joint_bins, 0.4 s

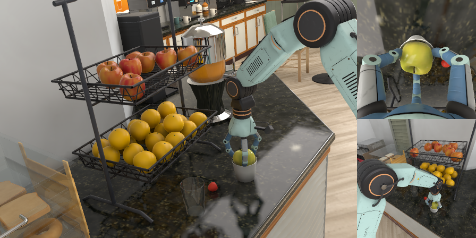R joints 15 25 102 3 46 -83, 480 -131 88, 4 0 -100, 41 91 2, 66, tips 0 -40 146, 37 22 146, -33 20 146. Torso joints 306. Camera -60 758 687, 62 -68 -39, -77 -63 -13

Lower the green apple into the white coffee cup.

128 128 128 128 128 128 143 128 113 130 143 136 130 111 137 131 128
